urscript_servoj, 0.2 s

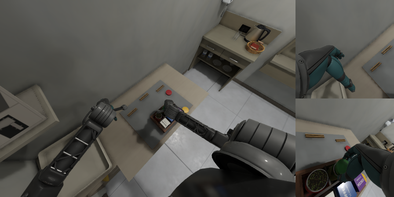R joints -27 21 -1 116 -16 -71 69, 352 -386 128, 0 0 -100, 62 -79 0, 54, tips 15 10 125, 24 78 125, 6 79 125, -10 42 56. L joints 62 18 -77 102 30 -85 68, 517 -50 357, 0 0 -100, -98 18 0, 96, tips 15 12 123, 21 -106 124, 4 -106 125, -13 -107 122. Torso joints 561. Base. Camera 207 -45 927, 34 -33 -88, -69 -72 0
servoj([-0.4680, 0.3717, -0.0250, 2.0190, -0.2784, -1.2467, 1.2025]) # right
rq_move(111) # right
set_thumb([0.015, 0.010, 0.125]) # right
set_index([0.024, 0.078, 0.125]) # right
set_middle([0.006, 0.079, 0.125]) # right
set_ring([-0.010, 0.042, 0.056]) # right
servoj([1.0762, 0.3138, -1.3367, 1.7844, 0.5247, -1.4833, 1.1801]) # left
rq_move(0) # left
set_thumb([0.015, 0.012, 0.123]) # left
set_index([0.021, -0.106, 0.124]) # left
set_middle([0.004, -0.106, 0.125]) # left
set_ring([-0.013, -0.107, 0.122]) # left
set_torso([0.561])
set_base([0.000, 0.000, 0.0000])

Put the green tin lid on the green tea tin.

servoj([-0.4678, 0.3660, -0.0303, 2.0128, -0.2855, -1.2401, 1.2161]) # right
rq_move(151) # right
set_thumb([0.016, 0.019, 0.124]) # right
set_index([0.023, 0.075, 0.125]) # right
set_middle([0.006, 0.075, 0.124]) # right
set_ring([-0.010, 0.042, 0.057]) # right
servoj([1.0768, 0.3142, -1.3360, 1.7854, 0.5253, -1.4837, 1.1801]) # left
